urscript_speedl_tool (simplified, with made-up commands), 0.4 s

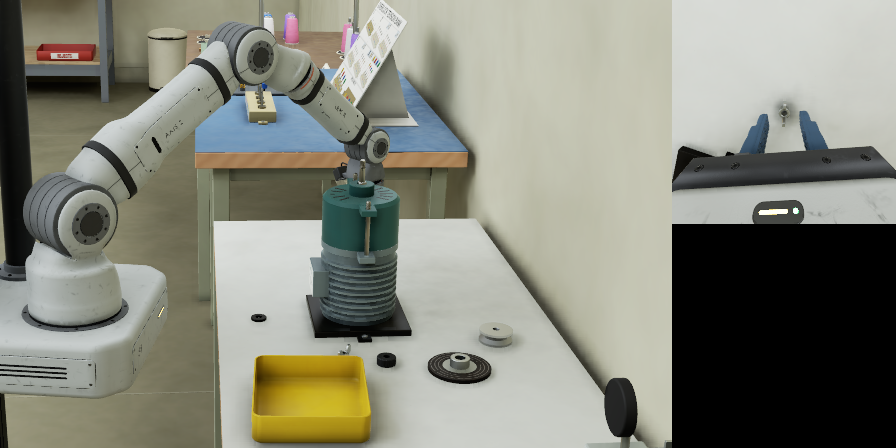R 77 771 2086, 1 100 0, 78 0 63, 40. Base. Camera 1531, 1 32 95, 100 -3 0

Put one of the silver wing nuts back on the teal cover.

speedl(in_tool([-0.001, 0.002, 0.052, 0.00, 0.00, 0.04]), a=5)
rq_move(239)
set_base([0.000, 0.000, 0.000])
